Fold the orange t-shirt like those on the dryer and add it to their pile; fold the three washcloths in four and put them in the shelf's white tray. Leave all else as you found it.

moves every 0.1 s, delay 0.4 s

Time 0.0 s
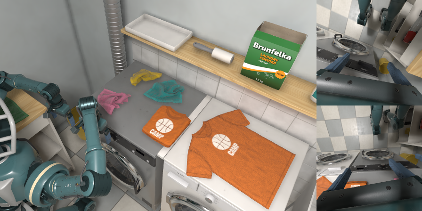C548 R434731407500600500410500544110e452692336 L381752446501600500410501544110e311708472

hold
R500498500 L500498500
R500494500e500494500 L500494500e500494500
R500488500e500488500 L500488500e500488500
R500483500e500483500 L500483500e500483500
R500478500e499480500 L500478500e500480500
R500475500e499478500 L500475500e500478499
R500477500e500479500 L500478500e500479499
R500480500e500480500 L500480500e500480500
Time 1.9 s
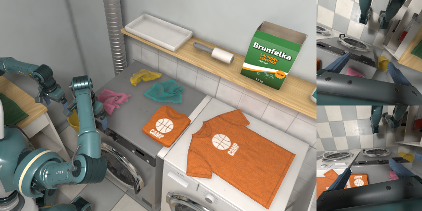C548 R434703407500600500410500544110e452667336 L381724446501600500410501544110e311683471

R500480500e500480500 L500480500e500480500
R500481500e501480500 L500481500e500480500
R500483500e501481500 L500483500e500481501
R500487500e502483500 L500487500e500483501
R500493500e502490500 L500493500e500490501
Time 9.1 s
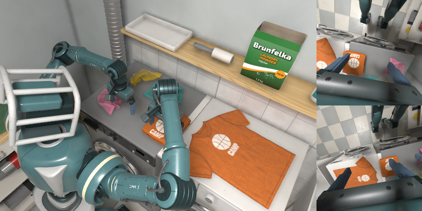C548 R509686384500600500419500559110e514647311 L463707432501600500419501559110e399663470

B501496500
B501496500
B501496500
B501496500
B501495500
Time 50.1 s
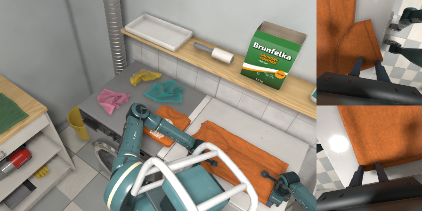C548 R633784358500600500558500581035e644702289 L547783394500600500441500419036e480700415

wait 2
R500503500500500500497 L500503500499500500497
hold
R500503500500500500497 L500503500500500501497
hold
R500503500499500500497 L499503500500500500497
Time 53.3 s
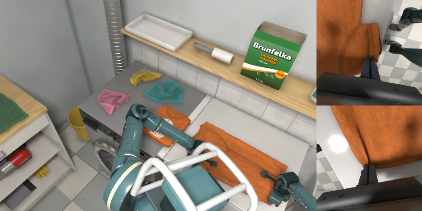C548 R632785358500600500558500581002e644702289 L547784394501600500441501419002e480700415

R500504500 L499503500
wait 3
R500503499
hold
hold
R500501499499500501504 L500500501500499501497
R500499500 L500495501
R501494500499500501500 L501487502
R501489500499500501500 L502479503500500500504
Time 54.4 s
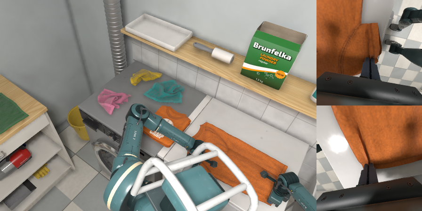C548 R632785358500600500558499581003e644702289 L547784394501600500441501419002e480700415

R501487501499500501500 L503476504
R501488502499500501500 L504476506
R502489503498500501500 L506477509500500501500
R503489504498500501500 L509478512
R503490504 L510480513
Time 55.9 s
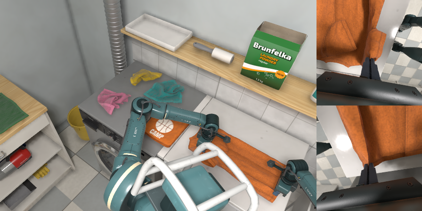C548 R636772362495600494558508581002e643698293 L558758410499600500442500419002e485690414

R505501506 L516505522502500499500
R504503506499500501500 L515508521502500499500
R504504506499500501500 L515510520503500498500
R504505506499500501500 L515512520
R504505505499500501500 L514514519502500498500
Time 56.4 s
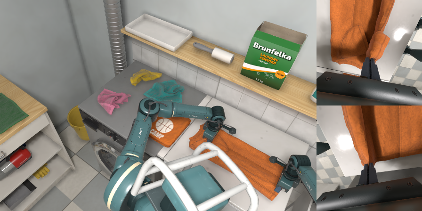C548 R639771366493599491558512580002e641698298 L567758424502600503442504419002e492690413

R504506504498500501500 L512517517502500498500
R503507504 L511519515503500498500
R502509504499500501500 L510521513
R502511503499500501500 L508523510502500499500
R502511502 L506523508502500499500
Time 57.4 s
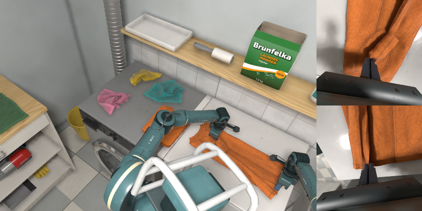C548 R642778371490599487558517580002e637703306 L579776440506599510442512419002e508702408

hold
hold
hold
hold
hold
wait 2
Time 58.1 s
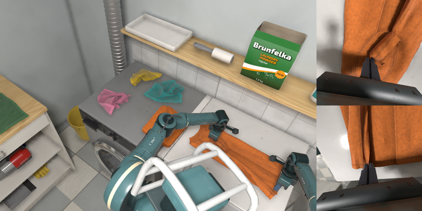C548 R642780371489598486558518580002e636705308 L580780441507599511442513419002e510705407

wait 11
R501498501501500499500
R503497503
R505495506503500498500
R506494508504500497500
R508496510505500496500
R510499511506500495500
R509502511506500495500
R508504509505500496500
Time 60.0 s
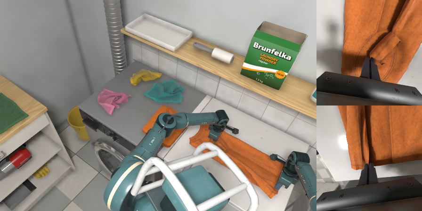C548 R643779372491599488558515580002e636704308 L580780441507599511442513419002e509705407

R506504507504500497500
R504503505
R501502502501500499500
hold
hold
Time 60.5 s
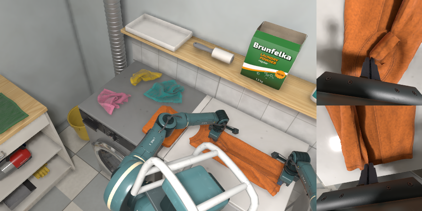C548 R648779378499600498559502581002e636703308 L580780441507599511442513419002e509705407

hold
hold
R501500501500500500516 L501500501500500500516
L502500502
R501500502 L502500502
R501499502 L501499502
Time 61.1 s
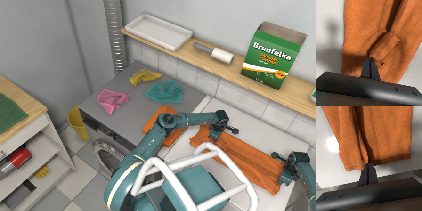C548 R649780379501600500559500581002e636704308 L580780441507599511442513419002e509705407

R501499502 L501499502
R502499502 L502499502
hold
hold
hold
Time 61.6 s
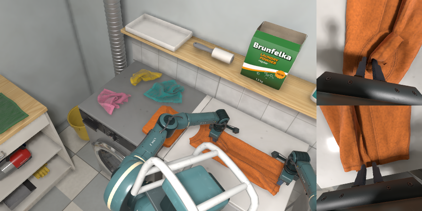C548 R649779380501600500559500581018e635704309 L580780442507599511442513419018e511706406

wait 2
R502499503501500500500 L503499505502500498500
R504497507502500499500 L506497509504501496500
R506494510503500498500 L508493511507501494500
R506489510504500497500 L508487510508500494500
R504480505503500498500 L507479504505500496500
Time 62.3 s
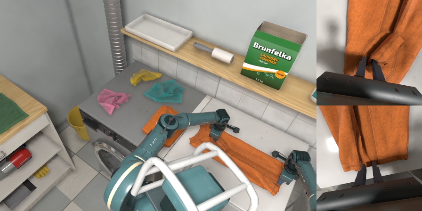C548 R650779380501600500559500581018e635704309 L581780442507599511442513419018e511706406

R502473500 L507473495502500498500
R500471497500498500500 L507471489500498499500
R499474496499496500500 L508473485499496500500
R497477493498493501500 L509476481499494499500
R495480490498491502500 L509479477499491498500
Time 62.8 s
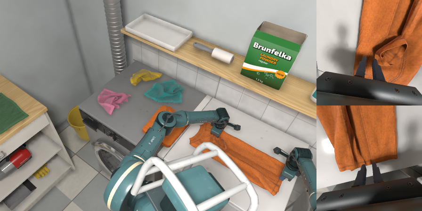C548 R652776384504600505559494581018e635702310 L584775447515597520443525422018e509703407

R494483486498490502500e506488488 L508482475498490498500
R492484485498490501500 L508485474498491498500
R492487484497492501500 L507488474499492498500
R492490485498493501500 L506491475499493499500
R494493488499494501500 L505494481499495499500
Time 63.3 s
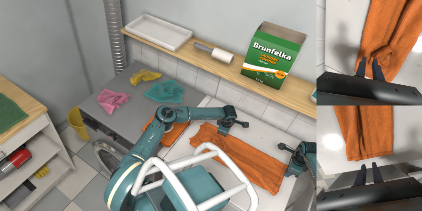C548 R651760381502600504551496586018e638695306 L589760438516596522452527417018e509694408

R497495492 L504497487499497499500
R498498497499499500500 L502499494
R499500499
hold
hold
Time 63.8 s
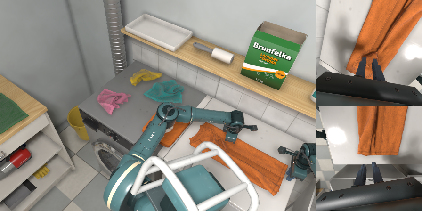C548 R647754374500600501538499593018e641690298 L593754425516596522464526410018e510689407

R500500500500501500528 L498501500500497500506
L495503500499494499500
R499500500501503500500 L493504499499491497500
R499500500501505500500 L491506499498488496500
R500500500501505500500 L489506499498486496500
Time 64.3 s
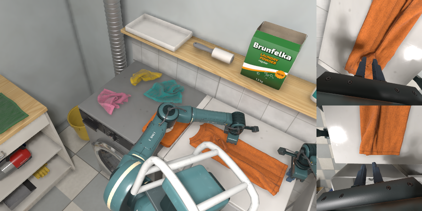C548 R647753372500600500536500593018e641690298 L594753423516596521466526410018e511689406

R499501500501505499500 L489507499498485496500
R499501500502505499500 L489508499498484495500
R499500500502505499500 L490508499498484495500e489500504
R499500500501506500500 L490508500498484496500e491500503
R499501500501506500500 L491508500498484496500e491502503
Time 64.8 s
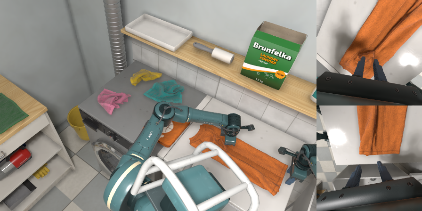C548 R646753372500600501542499591046e641690297 L590756423517596522485525404024e506690408

R499500500501506499500 L492508500498484496500e491503503
R499500499501505499500 L492509500498484495500e492504503
R500501499501505500500 L493509501498484495500e494502502
R500501500501506500500 L493509500497484496500e494505502
R499500501502506499500 L494507501498484496500e494506502
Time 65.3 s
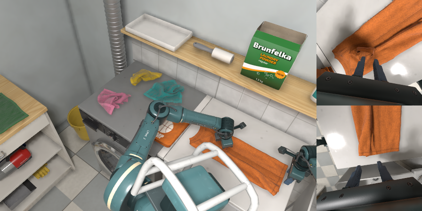C548 R646754372502600504551496586046e642691296 L584760422519595524516521404024e501690411

R499500500502505499500 L494509502498484495500e494506502
R499500499501505500500 L495510502498484495500e497504501
R499500500501506500500e500496499 L496510502498485496500e497505501
R498501500502510499500 L496514503498486496500
R497501500503514499500 L495520505499487495500
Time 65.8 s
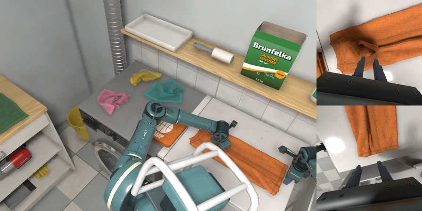C548 R645754372504600506560493580046e642690294 L580764422519595526546515413024e497693412

R497503499504516500500 L495524506499488495500
R498502499504516500500 L497522506499489496500
R497502499504516500500 L498517506499490496500
R497502500504517500500 L501510506499491496500
R498502500504517500500 L506504511501495497500
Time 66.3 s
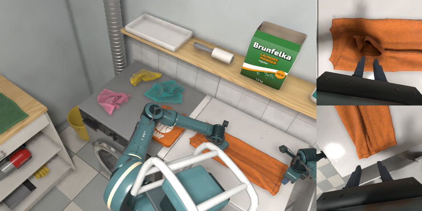C548 R644754372506599509572490568046e642689293 L578772424520594529570507429024e495697413

R498502499504516501500 L511502516502499498500
R498503500504516501500 L515501521502500498500
R497503500504516501500 L517500524502500498500
R497503500505516500500 L517500525502500498500
R497502500505516501500 L517500524503500498500
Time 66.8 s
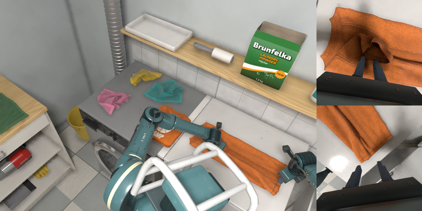C548 R643755372510599514590485542046e643690290 L578780428522592531581501441024e495703412

R498502500505516501500 L518499524503500498500
R498503500506515501500 L517499525503500498500
R498503500506515501500 L515500523504500497500
R497503500506516501500 L513499519504500497500
R497503500506516501500e501500496 L511496513503500498500
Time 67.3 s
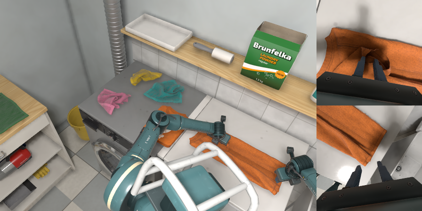C548 R641757372513597519598485511046e644691288 L586780441525590535581500441024e503706410

R497504500506515502500 L508491506502500499500
R497503500506514502500 L507482500
R497503499506514502500 L508475497
R497503500506513502500 L511473493
R498504500506512501500 L513476490
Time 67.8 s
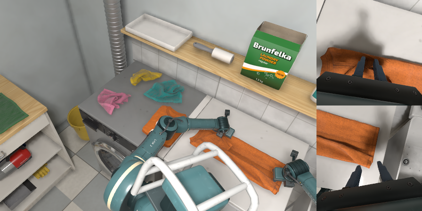C548 R640758372518595525597487480046e645692285 L594779452528587540581500442024e511709405

R498503500505510501500 L515481485499500500500
R498502499504507501500 L516486480499500501500
R498502499503505501500 L517489476499500501500
R499503500502505500500 L516491474499500501500
R500502500502504500500 L515494473
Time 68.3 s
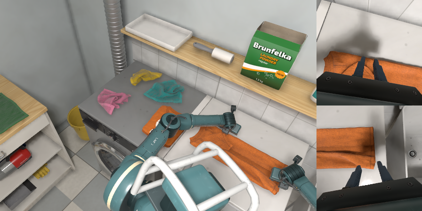C548 R639760372522593531589494456046e645694283 L599768450529587541581500441024e514703405

R499502500503503500500 L515496473
R499501500503503500500 L513497475499500500500
R499501500502503501500 L512498476499500501500
R500501500501503501500 L509499482
L506500489
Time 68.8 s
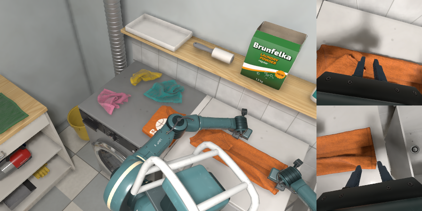C548 R638761371524591533584497446046e645695282 L607762438528588539581500441024e521699401

L503500495
hold
L500500500
hold
hold
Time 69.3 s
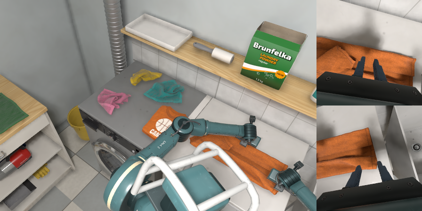C548 R638762371525590535581500442046e645696282 L614761426527588538581501441024e526699397

R500500501 L499500501
R499500502 L497500502 B500500498
R498500503500499500500 L496500503500499500500 B500500496
R497500504 L496500503 B500500495
R496500506500499500500 L495500504500499500500 B500500494
R495500507500498500500 L493500506500498500500 B500500492
R495500508 L491500507500498500500 B500500491
R495500509500498500500e499497510 L490500507500498500500 B500500490
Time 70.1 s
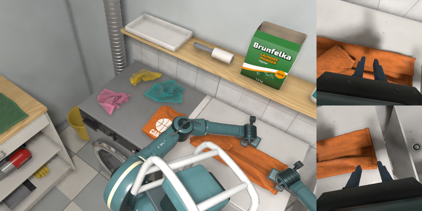C548 R638762371525590535581500442046e645696282 L614761426527588538581500441024e525699397

R493500510500497500500e498496510 L489500508500498500500e492495507 B500500488
R493500511500497500500 L487500509500497500500 B500500487
R492500512500497500500 L487500509500497500500 B500500486
R491500513500497500500 L486500510500497500500 B500500485
R491500514500497500500 L485500511500497500500 B500500484
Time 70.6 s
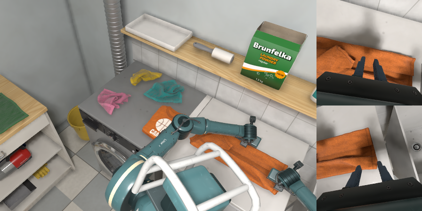C548 R637762371525590535581500441046e644696282 L614761426527588538581500441024e525698400

R491500515500497500500 L483500513500496500500 B500500483
R490500516500496500500 L483500513500496500500 B500500482
R489500516500496500500 L482500513500496500500 B500500480
R489500517501496500500 L481500513500496500500 B500500480
R488500518501496500500 L481500514500496500500 B500500479
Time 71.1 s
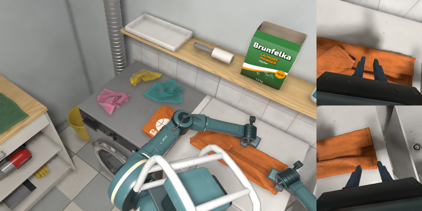C548 R637762372525590535581500442046e642696281 L614761426527588538581500441024e525696404

R487500518500496500500 L480500515500496501500 B500500478
R487500519500495500500e495498519 L479500515500495501500 B500500478
R487500519500495500500 L478500516500495500500 B500500477
R487499520500495500500 L478501516500495500500 B500500476
R487500520500495500500 L478501516499495500500 B500500476
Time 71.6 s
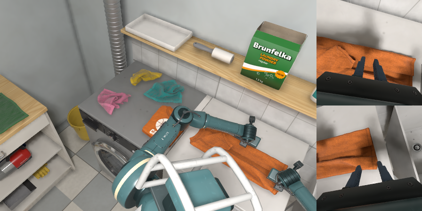C548 R637762372525590536581501442046e639697280 L613761426528588538581500442024e526695408

R486500520500495500500 L478500516499496500500 B500500476
R486500520500495500500 L477500516500495500500 B500500476
R486500521500495500500 L477500516500495500500 B500500476
R487500521500495500500 L477500517500495500500e482496509 B500500476
R486500521500495500500 L477500517500495500500e481495509 B500500475
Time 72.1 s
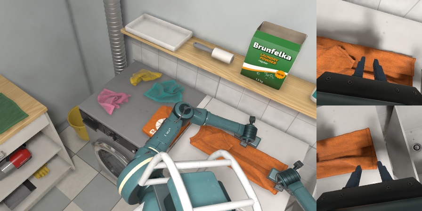C548 R637762372525590536581501442046e635697279 L614761426527588538581500442024e526694413

R486499520500495500500 L478500516500495501500 B500500475
R486499520501496500500 L477500516500495501500 B500500476
R486500521501495500500 L477500517500495500500 B500500476
R486500521500495499500 L478500517500495500500 B500500476
R487500520500496499500 L479500515500495500500 B500500477
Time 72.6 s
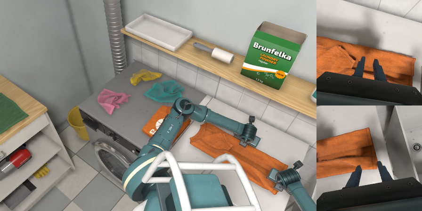C548 R637762372525590535581500442046e631698279 L613761426527588538581500442024e527692418

R488501519500496500500 L479500515500496500500 B500500477
R488500518500495500500 L479500515500496500500 B500500477
R488500518500495500500 L480500515500496500500 B500500478
R488500518500496500500 L481500514500495500500 B500500479
R488500517500496500500 L481500514500496500500 B500500480
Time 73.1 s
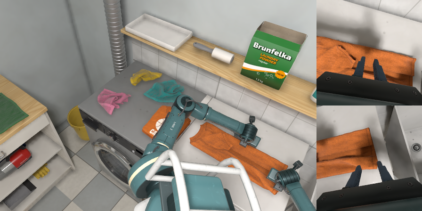C548 R637762372526590536581500442046e625699278 L613761426527588538581500442024e528692421

R489499516500496500500 L482500513500496500500e484495505 B500500481
R490500516500496500500e494499513 L483500512500496500500e485496505 B500500482
R491500515500497500500 L484500511500496501500 B500500483
R491499514500497500500 L485501511500497501500 B500500484
R491500512500497500500 L486501511500497500500 B500500485
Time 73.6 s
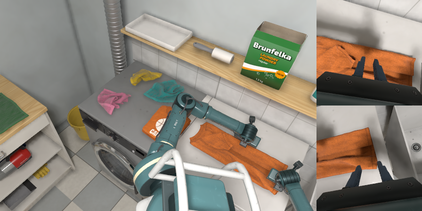C548 R637762372525590535581500442046e620700278 L614761426527588538581500442024e529692424

R492500511501497500500 L487500510500497500500 B500500486
R493500511501497500500 L488500509500498500500 B500500487
R494500510500498500500 L490500507500498500500 B500500488
R495500509500498500500 L491500507500498500500 B500500490
R495500508500498500500 L492500506500498500500 B500500491
